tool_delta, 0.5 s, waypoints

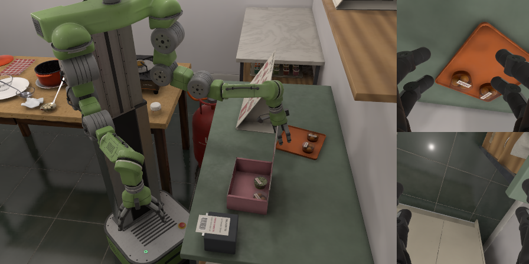R -233 970 785, 2 100 -5, 98 -1 20, 126, tips 19 -74 146, 18 74 147, -18 74 146, -18 -74 147. L 338 991 1258, 27 96 3, -8 -1 100, 71, tips 18 44 147, 18 -44 146, -18 -44 146, -18 44 146. Base. Camera 1098, -2 61 80, 100 4 0

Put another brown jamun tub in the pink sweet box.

R500501500500500500499t500500500i500500500m500500500r500500500 L390499575496484486500t500500500i500500500m500500500r500500500 B500500500
